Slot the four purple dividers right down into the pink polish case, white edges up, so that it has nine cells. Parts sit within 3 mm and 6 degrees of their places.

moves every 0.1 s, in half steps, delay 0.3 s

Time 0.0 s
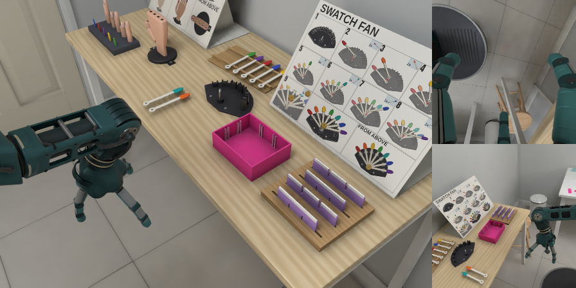C543 R439670385507599516592488536148t500416653i573542653m427542653e407587339

hold
R500488500504500497500t500506500i495497500m505497500
R500470500507500495500t500512500i490494500m510494500
R501450503513500491500t500511500i490494500m510494500
R507432508518500487500t500509500i491495500m509495500
R509420513522500484500t500506500i491495500m509495500
R512414520524500483500t500505500i491495500m509495500
R515416523523500485500t500505500i491495500m509495500
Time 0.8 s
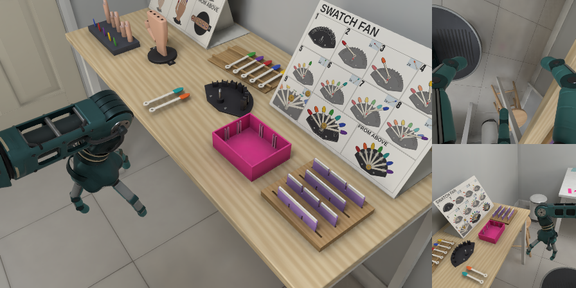C543 R439662386511597523592481535128t500428653i562536653m438536653e404587335

R516424522522500484500t500507500i491495500m509495500
R515440519518500487500t500508500i491495500m509495500
R510456516513500491500t500508500i490494500m510494500
R506474510509500496500t500508500i490494500m510494500
R503490504t500508500i490494500m510494500
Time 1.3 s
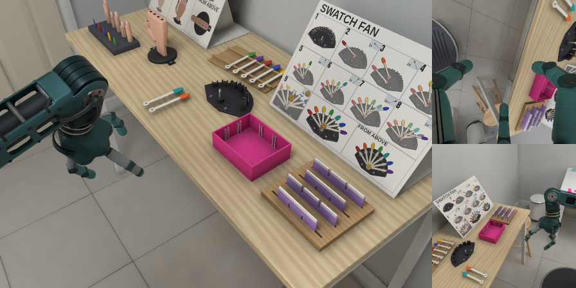C543 R443640391525587541587461529102t500437653i549529653m451529653e396586328

Rt500508500i490494500m510494500
Rt500508500i489494500m511494500
Rt500511500i489494500m511494500
R502500501t500512500i489493500m511493500
R509502505498504499500t500513500i489493500m511493500
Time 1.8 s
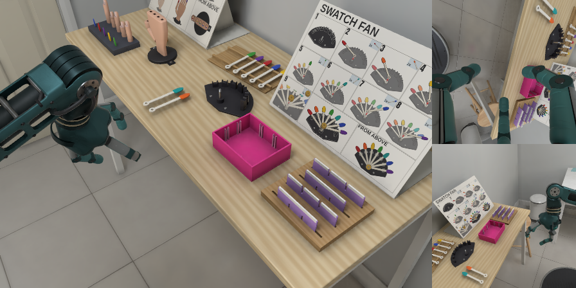C543 R444635393528584546586457527071t500450653i535520653m465520653e395586327

R521504506498508499500t500513499i488493499m512493499
R537506512498514499500t500513499i494497499m506497499
R552506517496520498500t500513500i495497500m505497500
R566506520496524498500t500512500i496498500m504498500
R579506522495530497500t500501499i498499499m502499499
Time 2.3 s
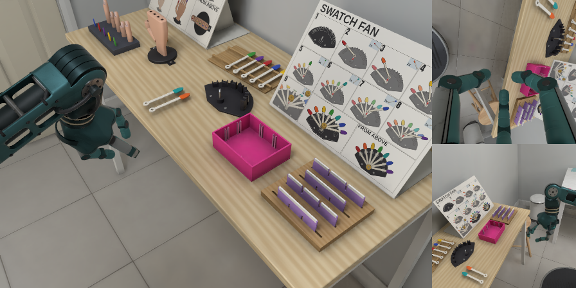C543 R447636394530585544587457524033t500469653i518511653m482511653e396586328

R589502523494534499500t500506497i488493495m512493495
R601498522494538499500t500503500i499499500m501499500
R611492521495544497500t500505499i495497498m505497498
R615484521495548497500t500512495i487493492m513493492
R621474517496550500500t500500501i503502501m497502501
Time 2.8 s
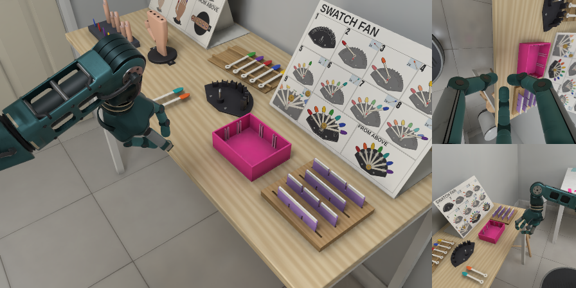C543 R468637399541586531590456502012t500481651i511506650m489506650e408587339

R623466514496550500500t500500501i500500501m500500501
R624458507496552498500t500495504i507504504m493504504
R622448504498554499500
R618438497498554499500
R611432494498554499500
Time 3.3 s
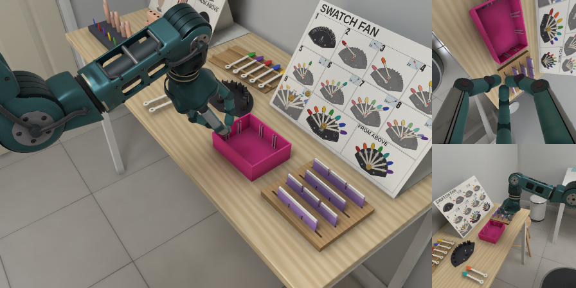C543 R501631403550587505582455465007t500486651i509505650m491505650e430582355

R604426490501554498500
R592422486503552499500
R583418482503550499500
R574418479503546499500
R563420478504542500500
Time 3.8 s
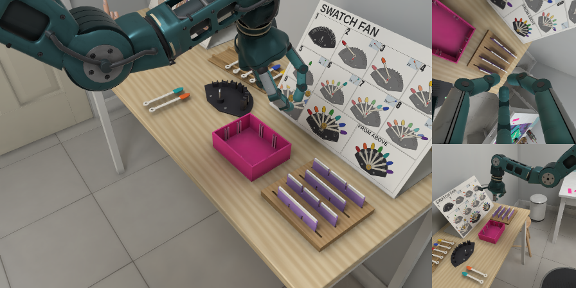C543 R531613400546586479554454429015t500484653i513508652m487508652e455566366

R553424480504538500500
R544430480504536500500
R536438482503530499500
R529446483503526499500
R522456489503520499500
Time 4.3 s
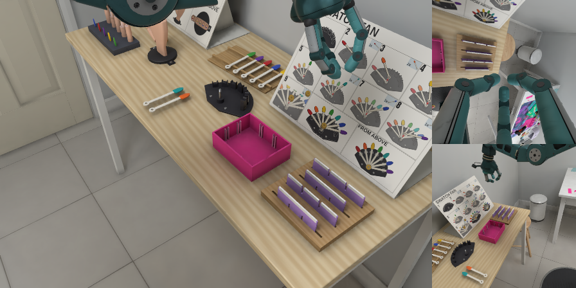C543 R548592394534587465521457412015t500484653i513508652m487508652e473546370

R515468492503514499500
R508480493503510499500
R505490496
hold
hold
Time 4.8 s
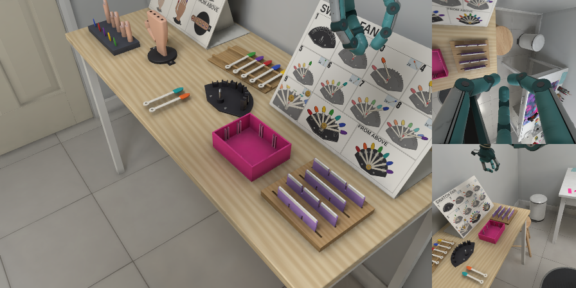C543 R555580391527588462503459409015t500484653i513508652m487508652e480532370

hold
R499502502
R497508501e499508502
R498518499e499518502
R500528500e502528501
R500536500e502536501
R500542500e500538500
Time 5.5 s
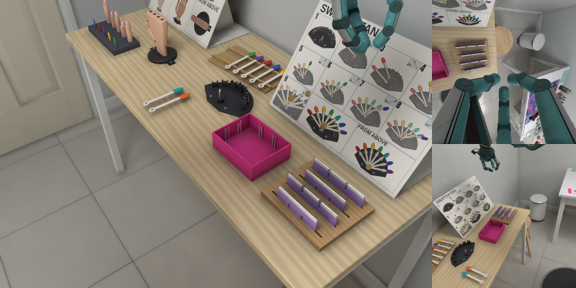C543 R555580390527588462502460408015t500484653i513508652m487508652e480532370

R500544500e500536500
R500540500e500534500
R500534500e502534501
R500534500e502536501
R500538500e500538500
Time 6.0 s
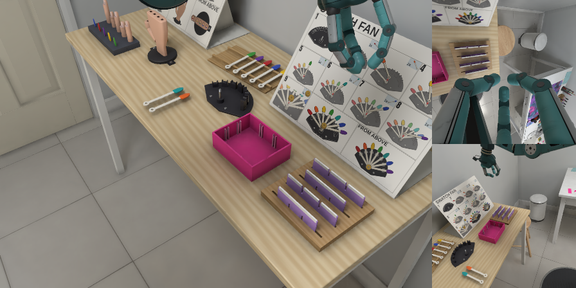C543 R555590390527588462502460409015t500484653i513508652m487508652e480541370

R500538500e500538500
R500536500e500538500
R500536500e500538500
R500536500e502538501
R500540500e500540500
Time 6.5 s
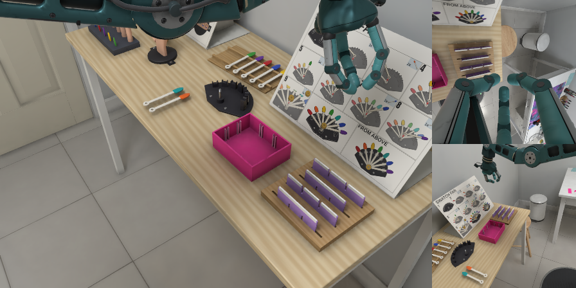C543 R555601390527588462502460409015t500484653i513508652m487508652e480551370

R500540500e500540500
R500538500e500540500
R500540500e499540502
R500540500e499540502
R498538499e499540502
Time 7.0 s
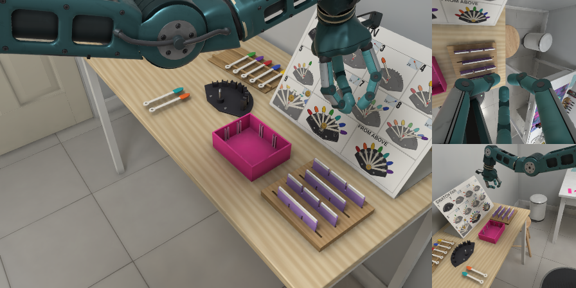C543 R555611390527588462502460409015t500484653i513508652m487508652e480561370

R500536500e500538500
R500540500e500538500
R500538500e500538500
R500538500e499538502
R500538500e499538502
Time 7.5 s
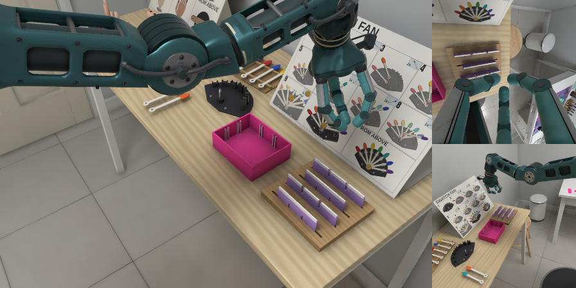C543 R555622390527588462502460409015t500484653i513508652m487508652e480572370

R500538500e499538502
R500536500e499538502
R500538500e499538502
R500538500e499538502
R498536499e499538502
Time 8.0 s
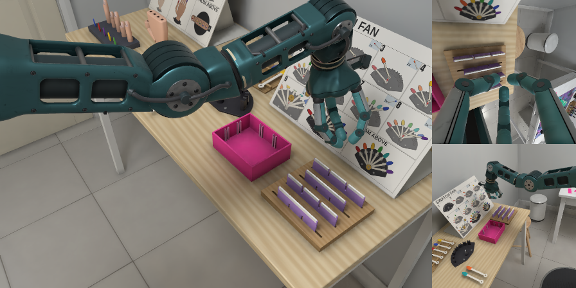C543 R555632390527588462502460409015t500484653i513508652m487508652e480582370

R498534499e499536502
R500528500e501532503
R500520500e502528501
R500510500e501518503
hold
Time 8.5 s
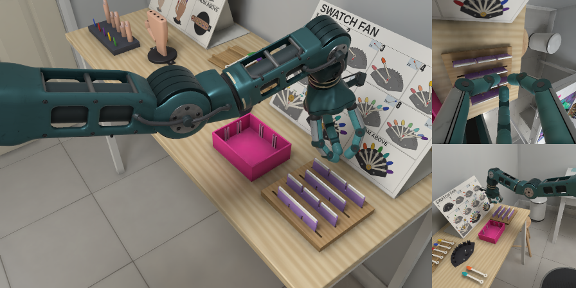C543 R555642390527588462502460409015t500484653i513508652m487508652e480593370

hold
hold
hold
hold
R496500498 B501500500
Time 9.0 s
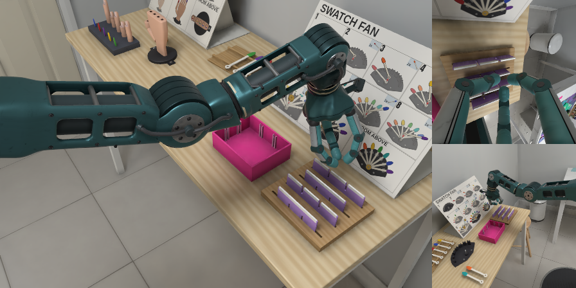C543 R555644390527588462502460409015t500484653i513508652m487508652e480596370

R494500495 B504500500
R492502489 B507500500
R491502487 B509500500
R488502485 B510500500
R485502481 B512500500
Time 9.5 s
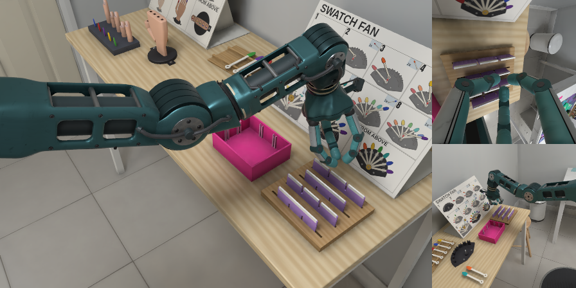C543 R555644390527588462502460408015t500484653i513508652m487508652e480598370

R482500477 B514500500
R481500477 B515500500
R481502475 B515500499
R481502475 B516500499
R481500475 B516500500
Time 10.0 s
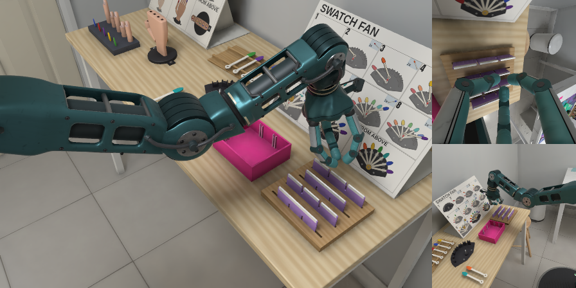C543 R554644390527588462502460408015t500484653i513508652m487508652e481606372

R482500478 B514500500
R485500481 B513500500
R485500481 B512500500
R488500485 B510500500
R490500488 B507500500
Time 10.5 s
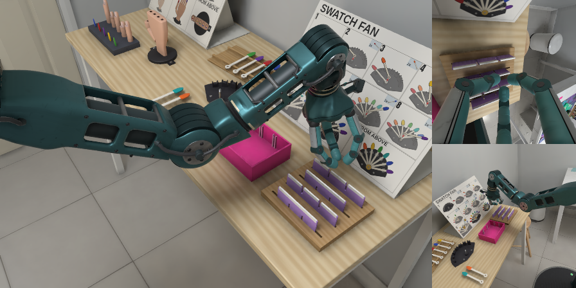C543 R555645390527588462502460408015t500484653i513508652m487508652e483613374

R493500492 B505500500
R496500494
hold
hold
hold
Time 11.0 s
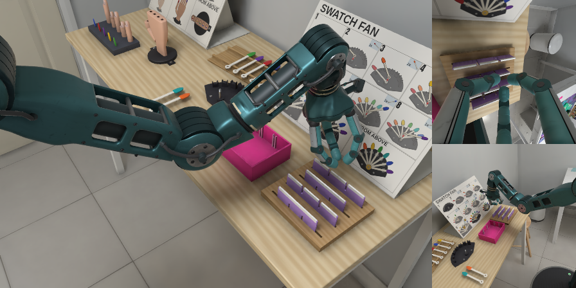C543 R555645390527588462502460408015t500484653i513508652m487508652e484617376

hold
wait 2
R500502500e496494498
Re495488497
Re493484496
Re491482495
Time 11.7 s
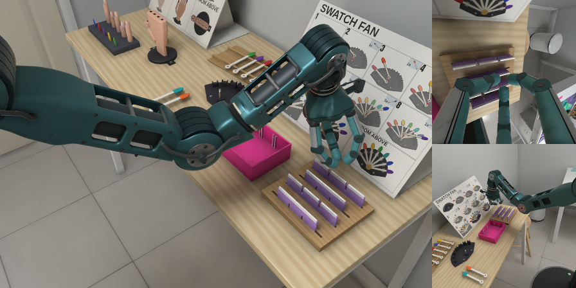C543 R555645390527588462502460409015t500484653i513508652m487508652e484617376

Re490480497
Re488478496
Re488474496
Re488470496
Re488472496
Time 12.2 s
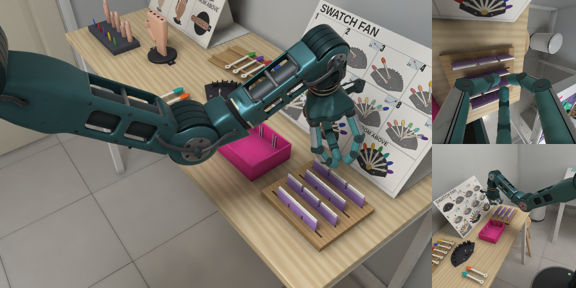C543 R555645390526588462502460409015t500484653i513508652m487508652e482612376

Re491472495
Re493474496
Re493476496
R500498500e495480497
Re496484498
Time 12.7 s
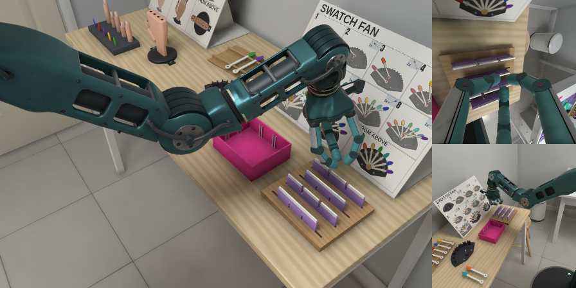C543 R555645390526588462502460409015t500484653i513508652m487508652e480604375

hold
hold
hold
R500498500
hold
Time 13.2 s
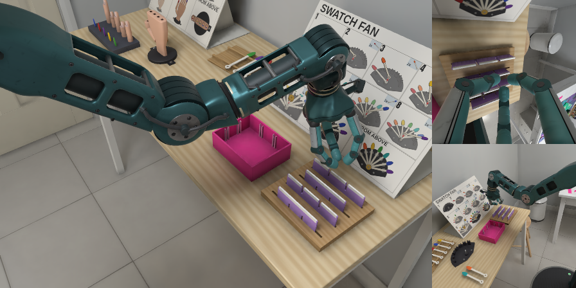C543 R555645390527588462502460409015t500484653i513508652m487508652e479599374

hold
R504506502
R506514505
R512524508
R515534510500498500500
R517544511
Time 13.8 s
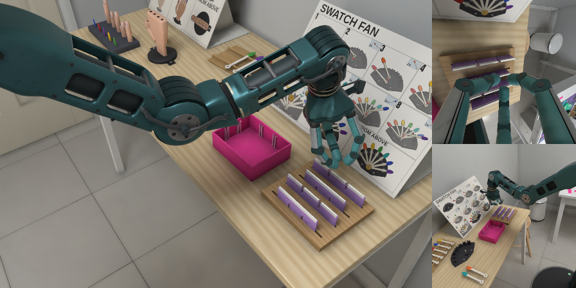C543 R555646390527588462502460408015t500484653i513508652m487508652e479599374

R517548511
R511546505
R504540502
R500530500
R500520500
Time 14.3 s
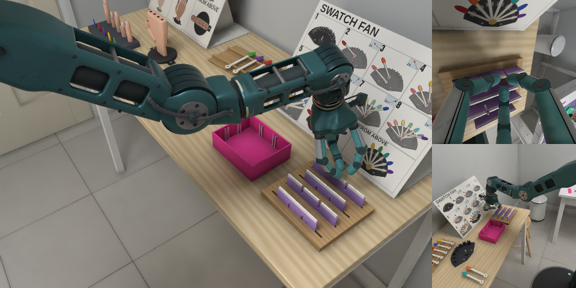C543 R559656393526588461503459409015t500484653i513508652m487508652e482595376

R500510500
hold
hold
hold
Rt500506500i496497500m504497500
